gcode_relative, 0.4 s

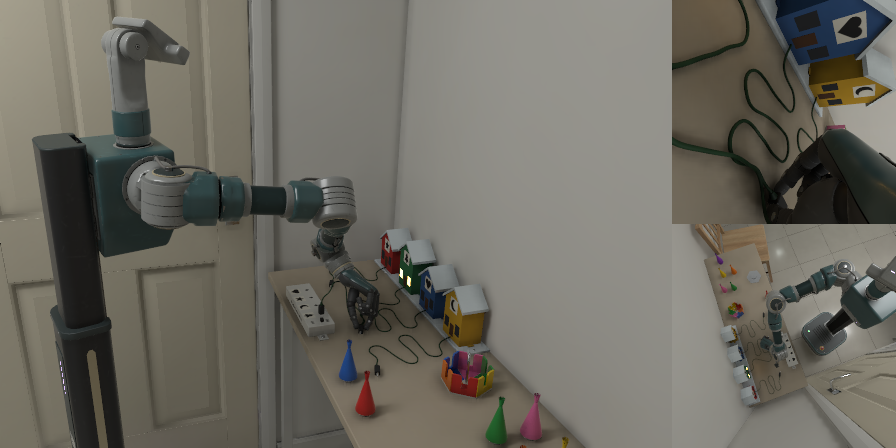R 533 -184 15, -38 -44 -82, 75 -66 1, 2, tips 15 34 125, 15 60 126, 7 43 74, -10 40 66, -22 39 60. Base. Camera -304 -1276 829, 53 77 -37, 83 -56 3

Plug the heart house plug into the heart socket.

G91 G1 X0.0 Y0.0 Z0.0 A0.0 B0.0 C0.0 S0.0
M100 (thumb) 2.1 17.0 -6.9
M100 (index) 3.4 -16.9 -7.7
M100 (middle) 0.0 0.0 -3.1
M100 (ring) 0.0 -0.1 -2.8
M100 (little) 0.8 0.0 -3.0
